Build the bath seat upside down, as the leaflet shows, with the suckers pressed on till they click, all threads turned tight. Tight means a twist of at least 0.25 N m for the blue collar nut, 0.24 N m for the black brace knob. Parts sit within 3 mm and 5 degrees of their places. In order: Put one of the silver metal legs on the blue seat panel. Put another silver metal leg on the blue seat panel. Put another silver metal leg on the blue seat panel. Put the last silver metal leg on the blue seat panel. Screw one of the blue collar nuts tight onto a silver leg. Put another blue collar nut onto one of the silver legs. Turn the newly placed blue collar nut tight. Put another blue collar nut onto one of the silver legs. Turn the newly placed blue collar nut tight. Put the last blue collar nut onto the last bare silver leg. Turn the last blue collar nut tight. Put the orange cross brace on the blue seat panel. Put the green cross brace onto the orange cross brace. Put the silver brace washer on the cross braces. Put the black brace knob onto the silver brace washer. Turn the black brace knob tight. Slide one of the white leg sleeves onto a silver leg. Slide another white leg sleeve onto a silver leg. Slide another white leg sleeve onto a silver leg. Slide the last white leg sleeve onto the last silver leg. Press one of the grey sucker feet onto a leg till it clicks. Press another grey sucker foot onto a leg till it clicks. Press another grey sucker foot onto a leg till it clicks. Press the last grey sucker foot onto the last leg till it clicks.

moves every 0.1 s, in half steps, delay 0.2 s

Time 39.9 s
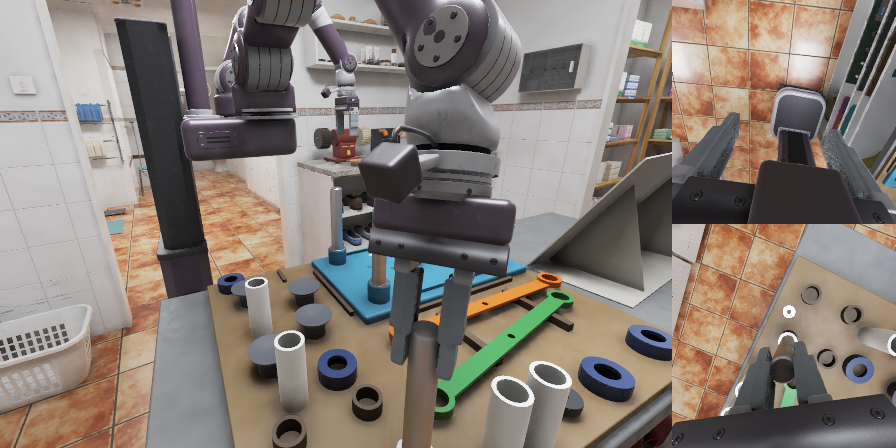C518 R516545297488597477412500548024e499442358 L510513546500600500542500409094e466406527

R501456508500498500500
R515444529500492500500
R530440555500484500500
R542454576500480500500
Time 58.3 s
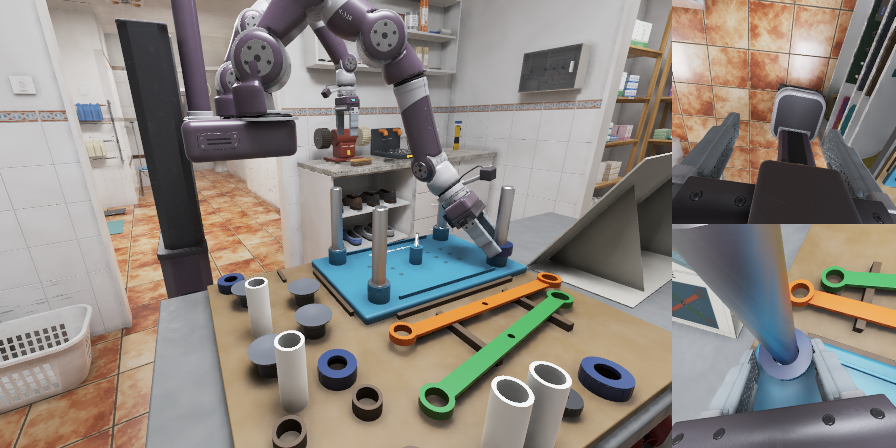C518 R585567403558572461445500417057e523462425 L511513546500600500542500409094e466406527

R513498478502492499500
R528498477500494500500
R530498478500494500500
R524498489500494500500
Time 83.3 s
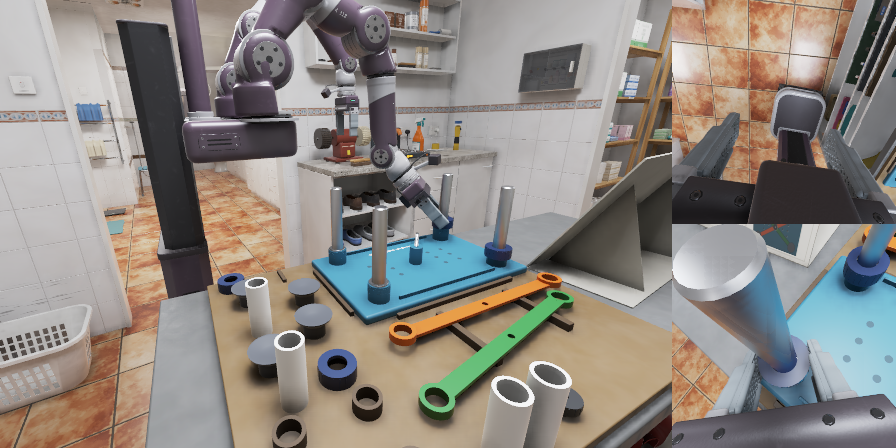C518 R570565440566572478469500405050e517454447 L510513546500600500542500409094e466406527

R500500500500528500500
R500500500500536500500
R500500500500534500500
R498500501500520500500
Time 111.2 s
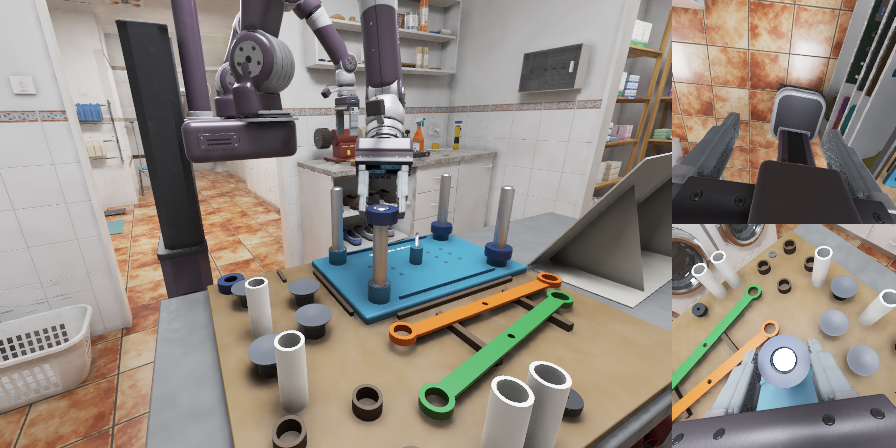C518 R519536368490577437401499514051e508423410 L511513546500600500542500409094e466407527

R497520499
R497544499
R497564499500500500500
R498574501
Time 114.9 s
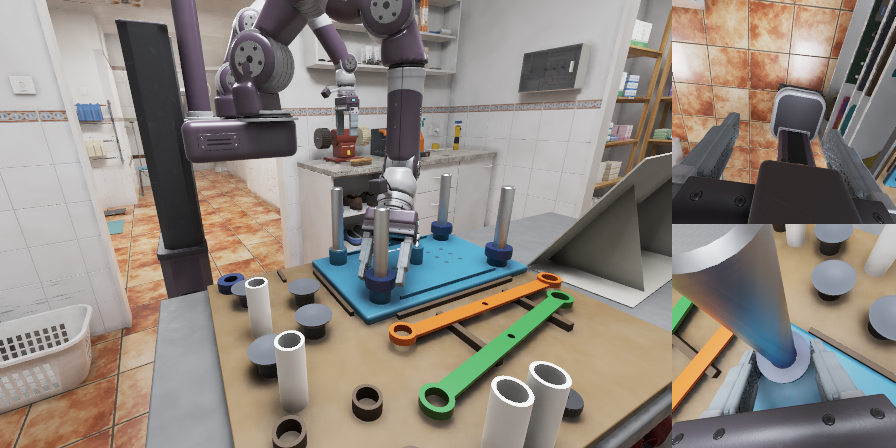C518 R518567370475574437407500536056e524454408 L511513546500600500542500409094e466407527

R486498497500492500500
R484498480500492500500
R483498470500492500500
R483498466500492500500
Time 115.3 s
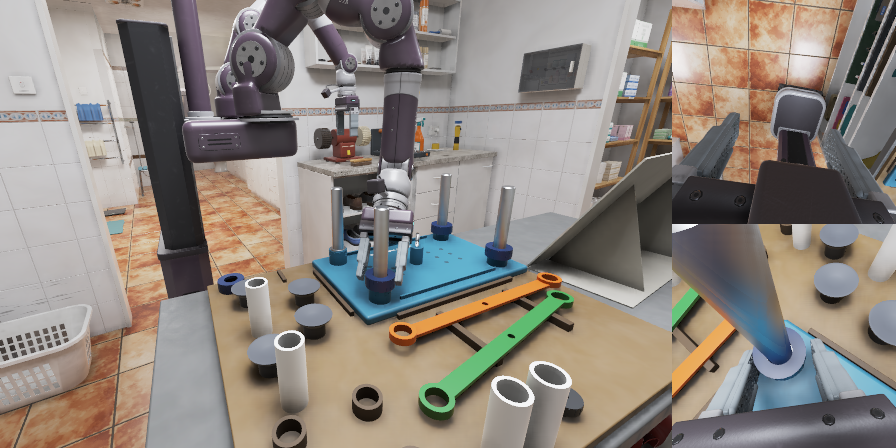C518 R518567370478572434405500531057e524455411 L511513546500600500542500409094e466407527

R494498472500492500500
R508498487501494502500
R514498503500494500500
R516498522498492501500
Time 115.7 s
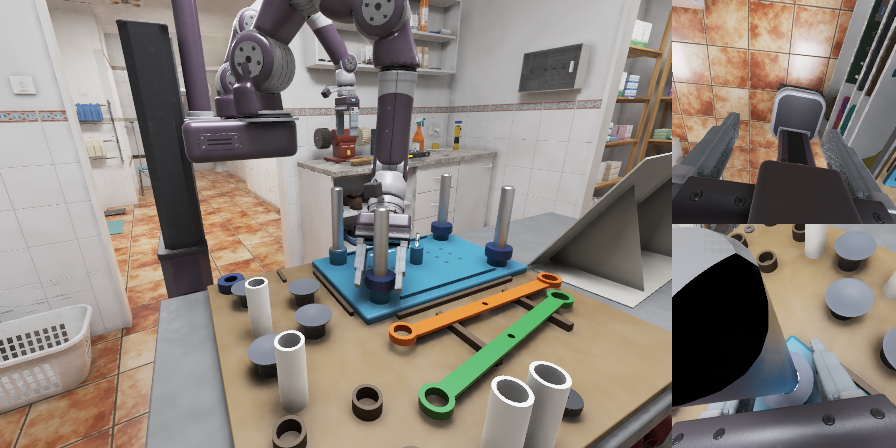C518 R517567364483572433403500524056e521455405 L510513546500600500542500409094e465407527

R516498533498492501500
R511498536499492498500
R499498528501492497500
R488498515502492499500
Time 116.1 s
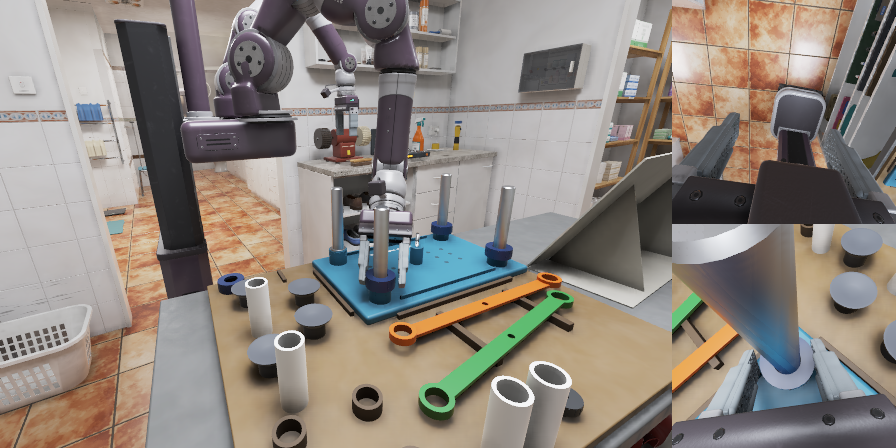C518 R519567368486571431402499519057e522456409 L510513546500600500542500409094e466407527

R480500497500494500500
R485500476
R487498464
R486498462
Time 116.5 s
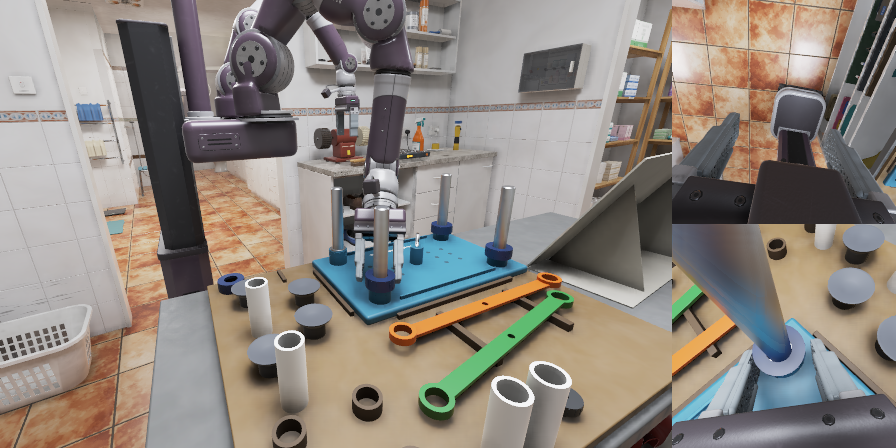C518 R518567370491572431401500513057e521455412 L511513546500600500542500409094e466407527

R496498472
R508498487
R512498504
R511498524
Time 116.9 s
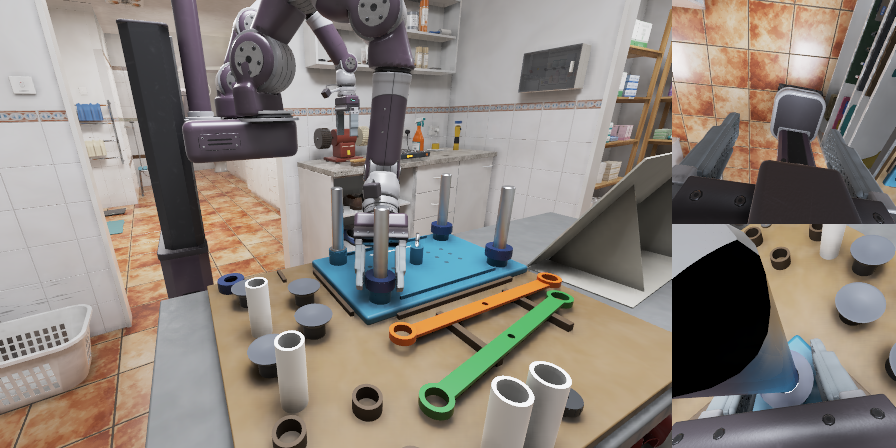C518 R518567364491572431401500513056e519455406 L511513546500600500542500409094e465407527

R510498535
R509498537
R499498528
R486498514
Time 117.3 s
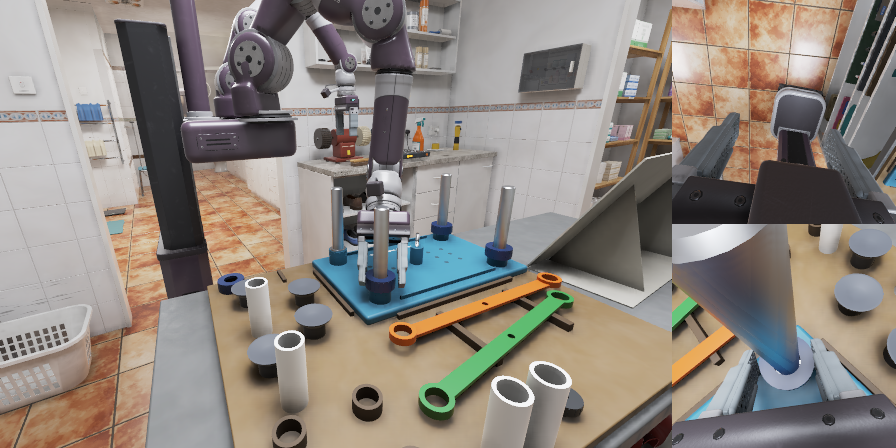C518 R519567369490572431401499514057e521456409 L510513546500600500542500409094e466407527

R482498496
R485498476
R487498464
R486498462
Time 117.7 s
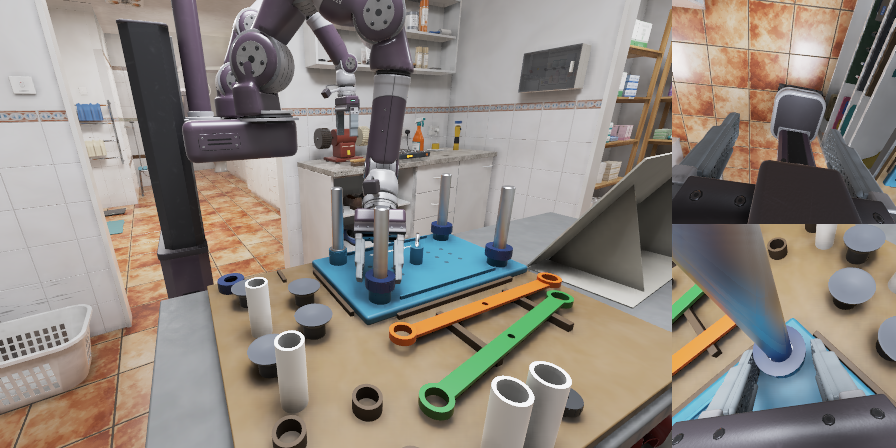C518 R518567370491572431401500513057e521456412 L511513546500600500542500409094e466407527

R496498472
R508498487
R513498506
R513498523
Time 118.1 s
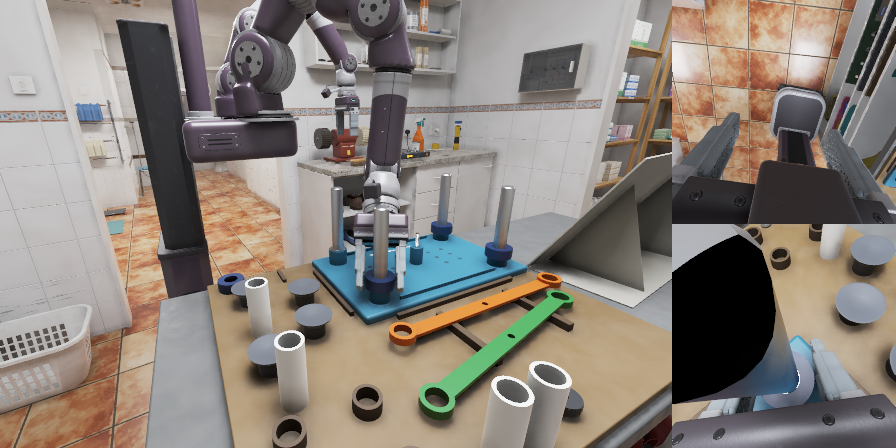C518 R518567363491572431401500513056e519456405 L511513546500600500542500409094e465407527

R512498534
R509498537
R502498529
R486498516
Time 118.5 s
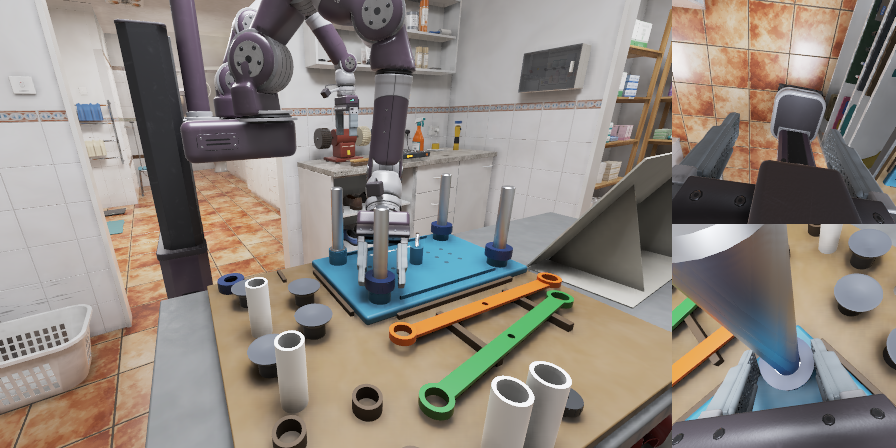C518 R519567367490572431401499514057e521456409 L510513546500600500542500409094e466407527

R482498496
R485498476
R487498464
R488498462
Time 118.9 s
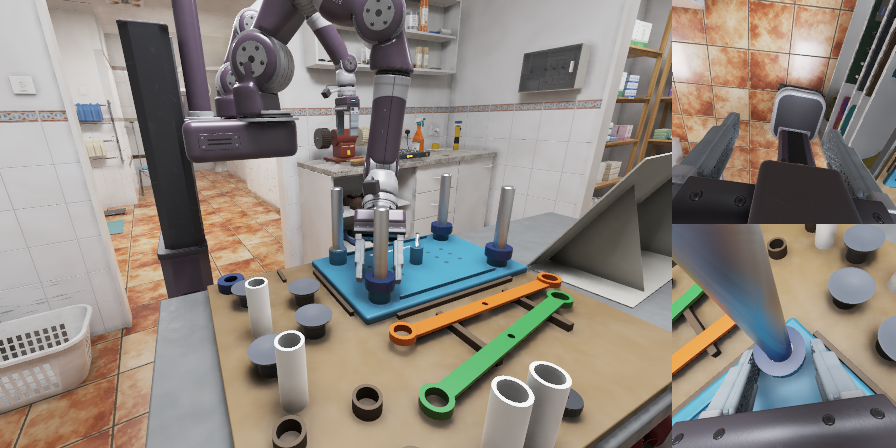C518 R518567370491572431401500513057e521456412 L511513546500600500542500409094e466407527

R496498472
R510498486
R515498505
R513498525
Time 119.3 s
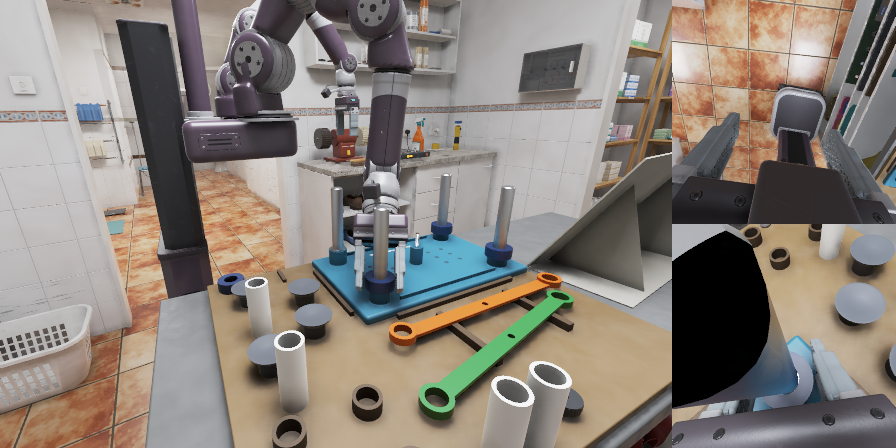C518 R517567363490572431401500514056e519456405 L511513546500600500542500409094e465407527

R512498534
R509498537
R499498528
R488498515
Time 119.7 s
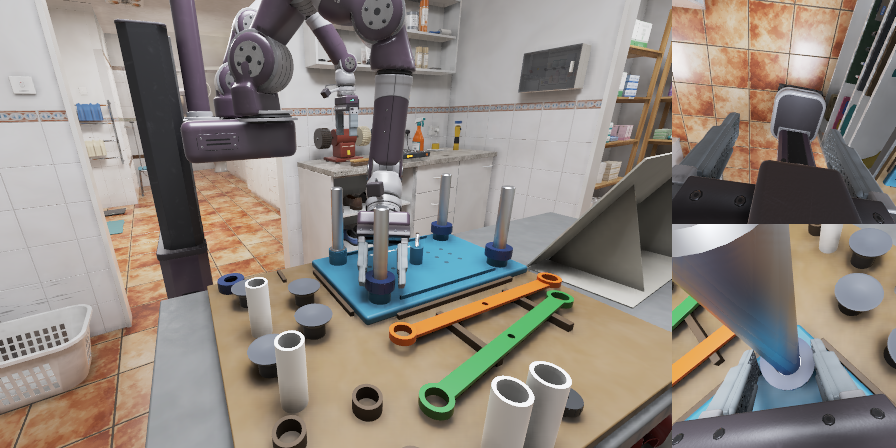C518 R519567368490572431401499514057e521456409 L510513546500600500542500409094e466407527

R482498496
R485498476
R490500465
R488500462
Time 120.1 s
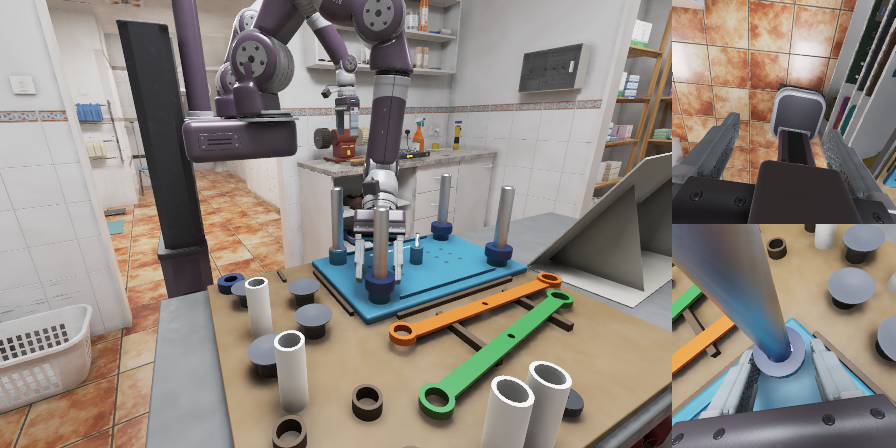C518 R518567370491572431401500513057e521456412 L511513546500600500542500409094e466407527

R498498471
R510498486
R513498506
R513498525
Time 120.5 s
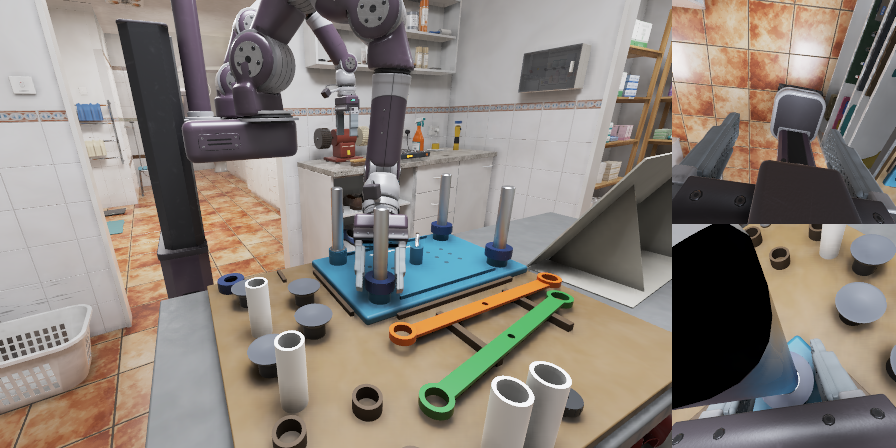C518 R517567363491572431401500514056e519456405 L510513546500600500542500409094e465407527

R512498534
R509498537
R508498527
R507498512
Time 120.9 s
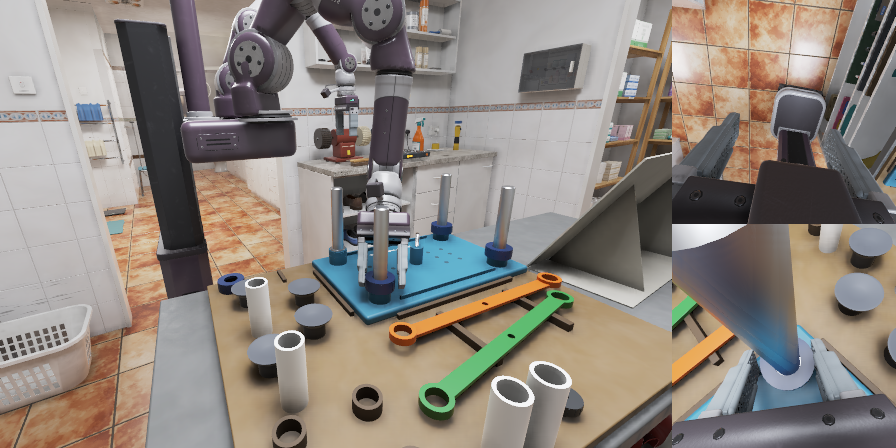C518 R519568368490572431401499514057e521456409 L510513546500600500542500409094e466407527

hold
hold
R503498501
R492498503
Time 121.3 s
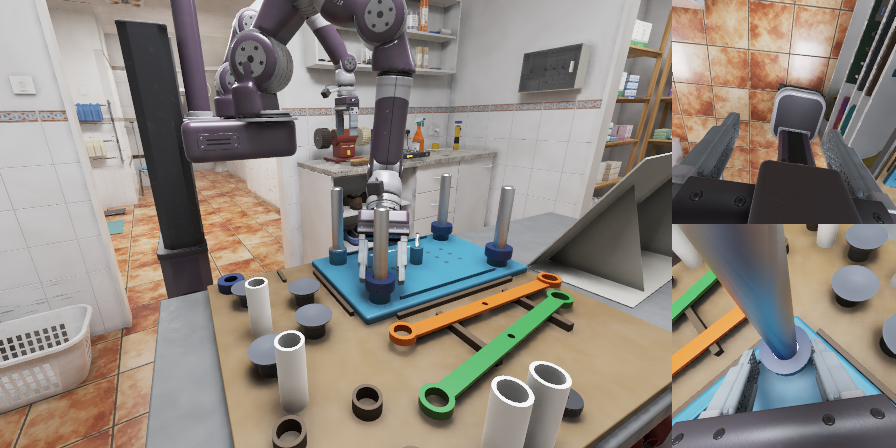C518 R519568371490572431401499514057e522456412 L510513546500600500542500409094e466407527

R484498502
R483498487
R487498471
R487498464
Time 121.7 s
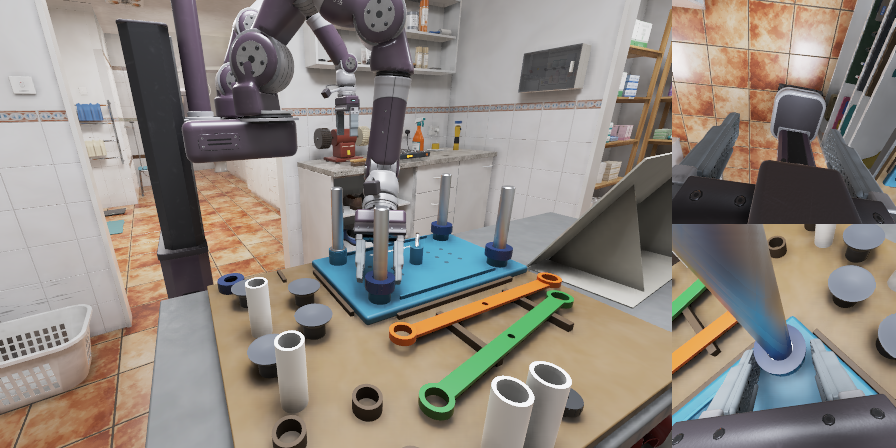C518 R518568371490572431401500514057e521456412 L511513546500600500542500409094e466407527

R492498465
R502498476
R511498494
R513498512
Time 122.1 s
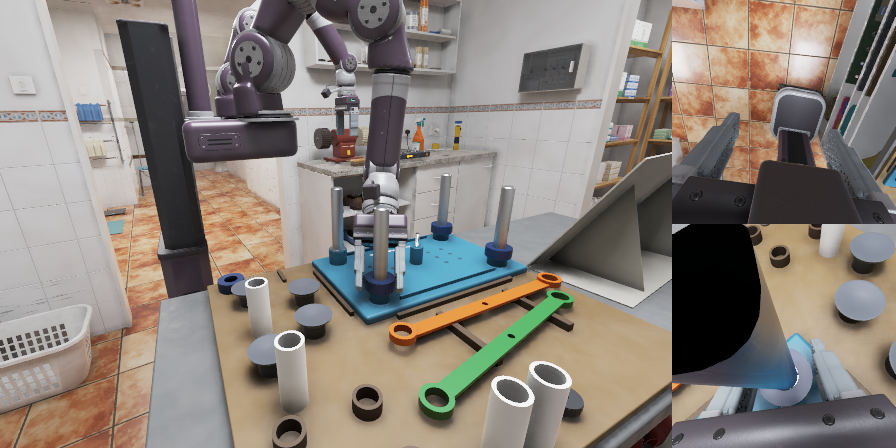C518 R517568364491572431401500513057e519456406 L511513546500600500542500409094e465407527

R512498528
R511498536
R507498536
R496498523
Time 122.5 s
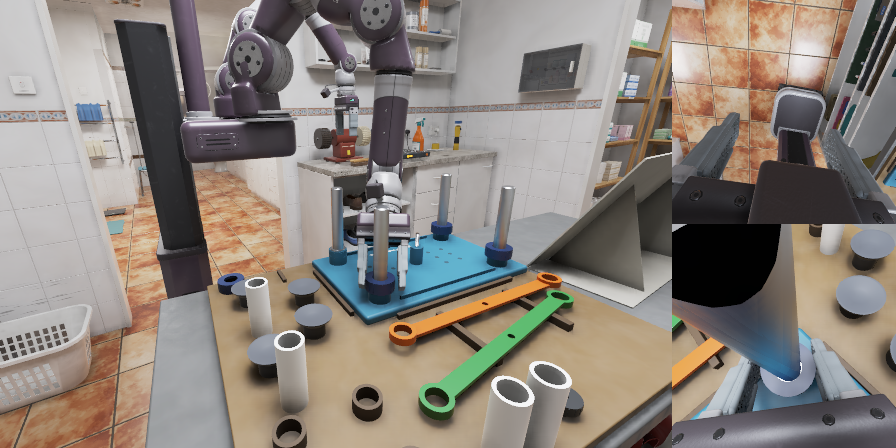C518 R519568367490572431401499514057e521456408 L510513546500600500542500409094e466407527

R484498508
R481498490
R487498471
R489498464
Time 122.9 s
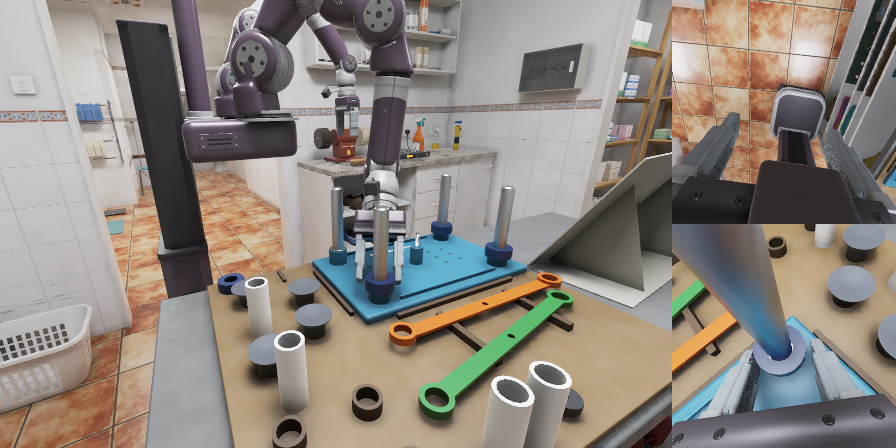C518 R518568371491572431401500513057e521456412 L511513546500600500542500409094e466407527

R490498465
R503498478
R512498493
R513498512
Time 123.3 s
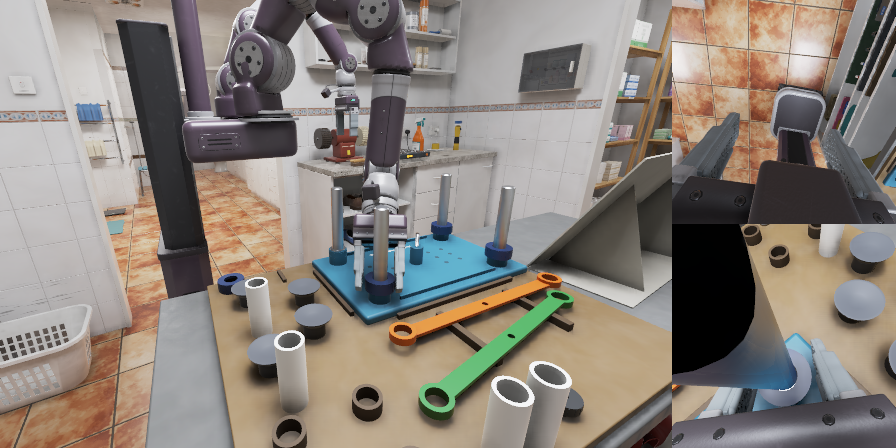C518 R517568364491572431401500513057e519456406 L511513546500600500542500409094e465407527

R512496528
R513496536
R507498536
R496498523
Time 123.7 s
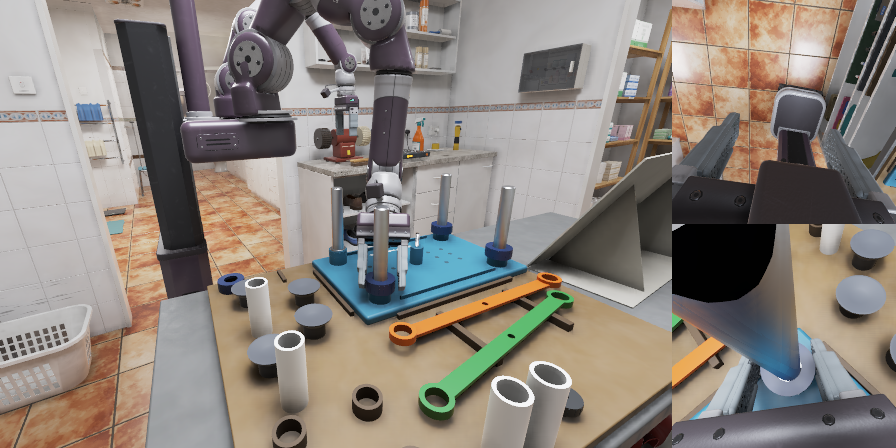C518 R519568367490572431401499514057e521456408 L510513546500600500542500409094e466407527

R484498508
R481498488
R487498471
R487498464
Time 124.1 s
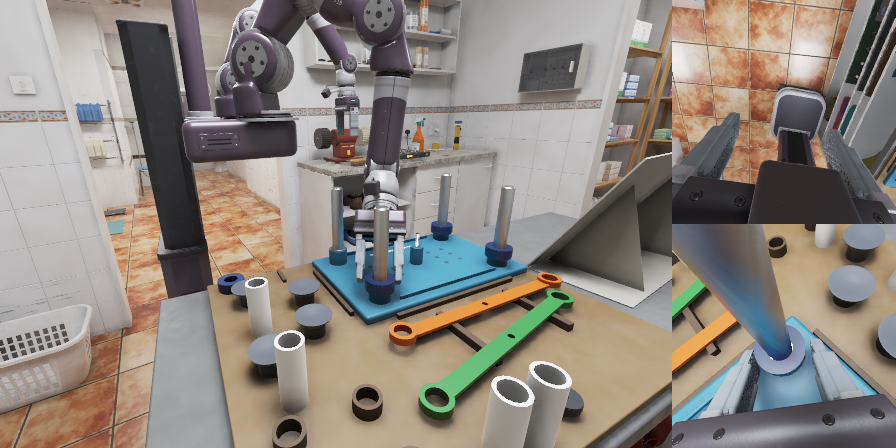C518 R518568371491572431401500513057e521456412 L511513546500600500542500409094e466407527

R490498465
R503498478
R512498493
R513498512
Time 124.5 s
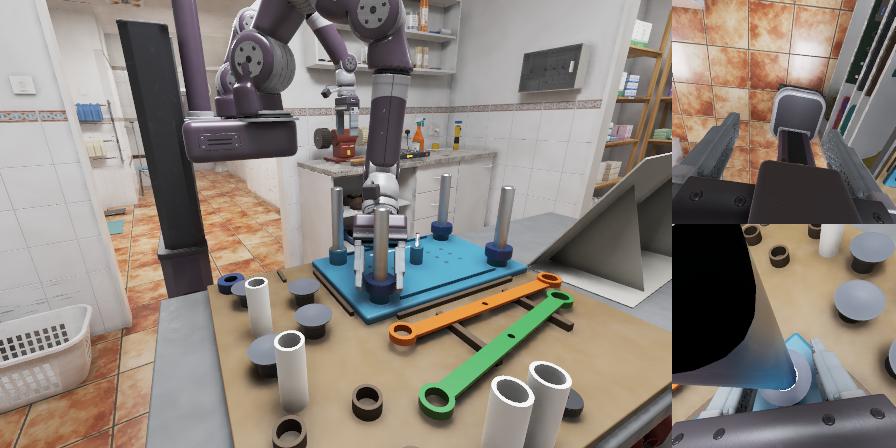C518 R517568364491572431401500513057e519456406 L511513546500600500542500409094e465407527

R512498528
R510498535
R507498536
R494498524
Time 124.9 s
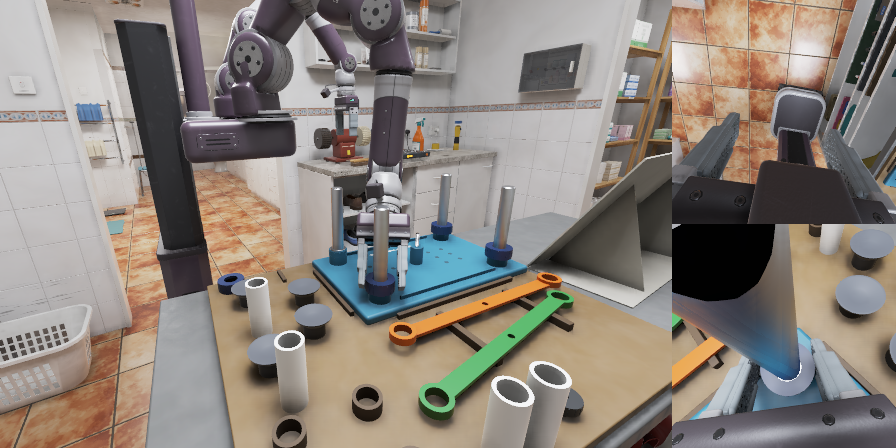C518 R519568367490572431401499514057e521457408 L510513546500600500542500409094e466407527

R484498508
R481498488
R487498471
R489498464
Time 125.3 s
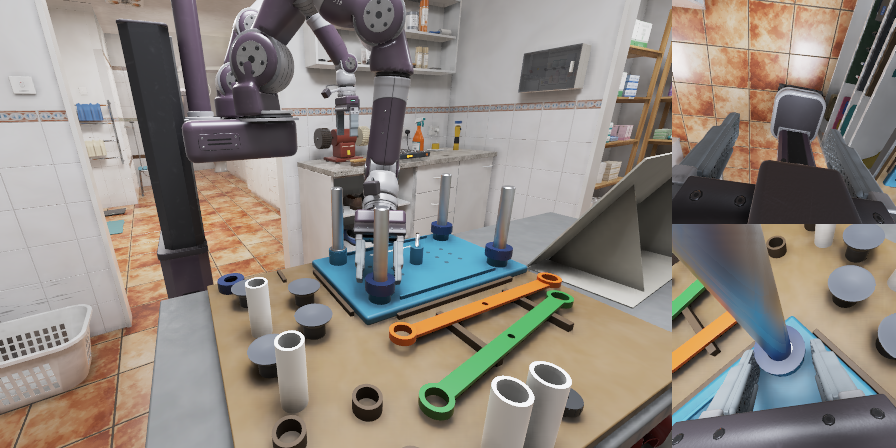C518 R518568371491572431401500513057e521456412 L511513546500600500542500409094e466407527

R490498465
R503498478
R512498493
R513498512
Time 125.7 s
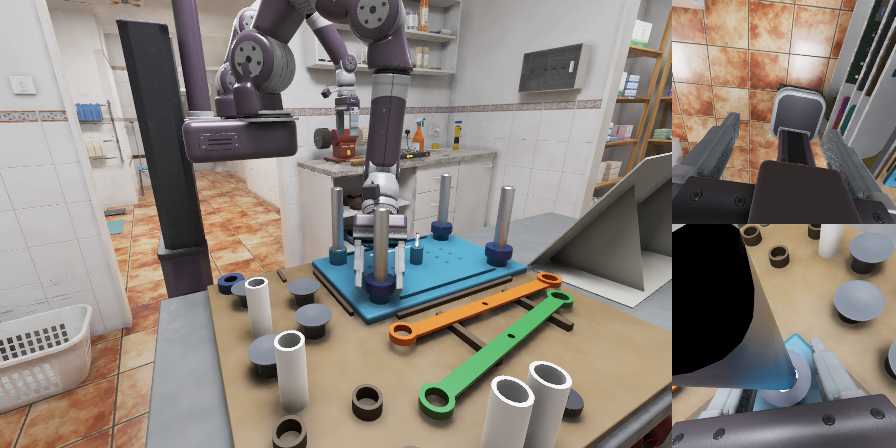C518 R517568364491572431401500513056e519456406 L511513546500600500542500409094e465407527

R510498528
R509498537
R505498538
R495498527
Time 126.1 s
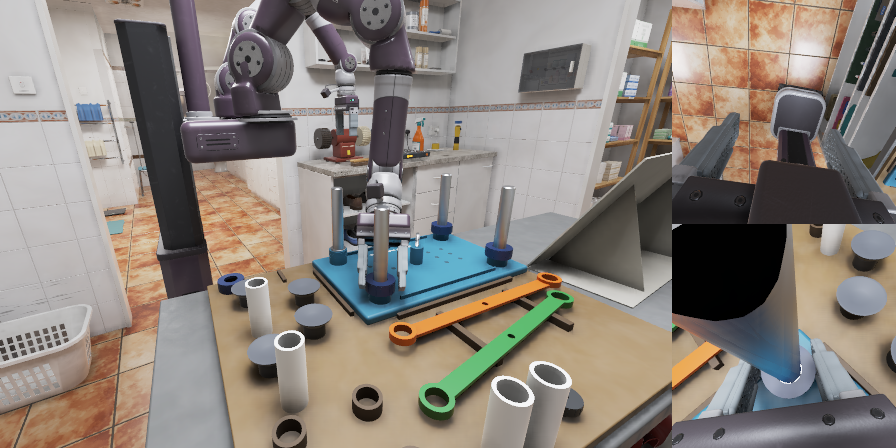C518 R519568367490572431401499514057e520457408 L510513546500600500542500409094e466407527

R483498512
R481498490
R487498469
R488498462
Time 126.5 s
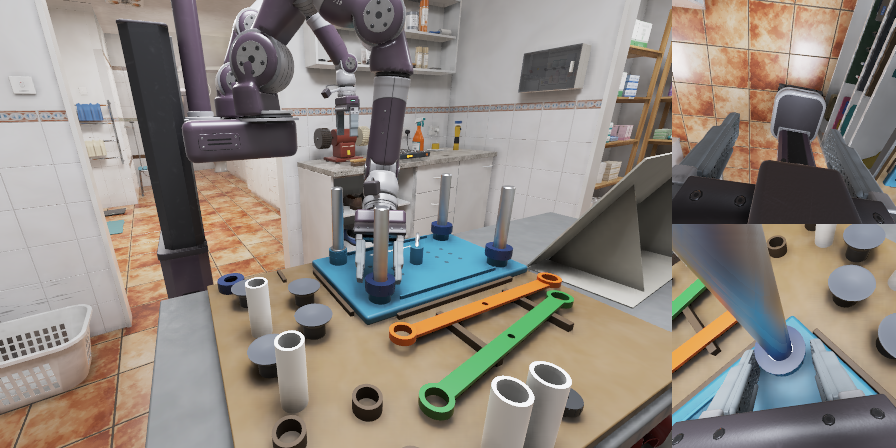C518 R518568371491572431401500513057e521456413 L511513546500600500542500409094e466407527

R491500463
R502500476
R514500491
R515498512
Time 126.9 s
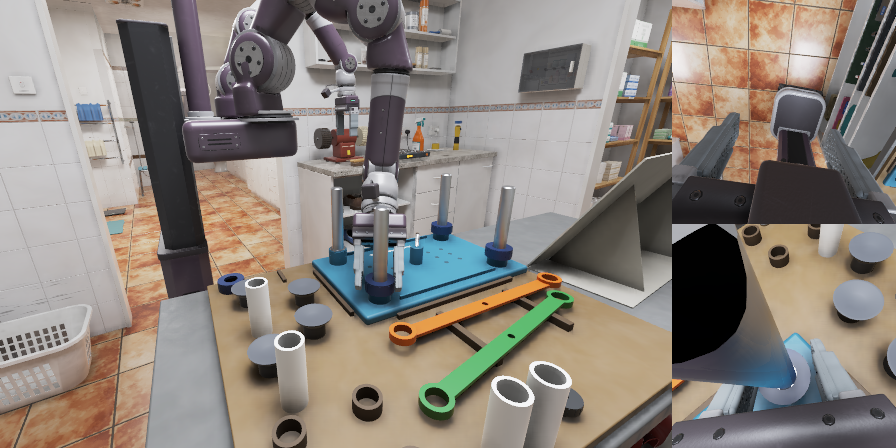C518 R517568364491572431401500513056e519456406 L510513546500600500542500409094e465407527

R510498528
R509498537
R505498538
R495498527
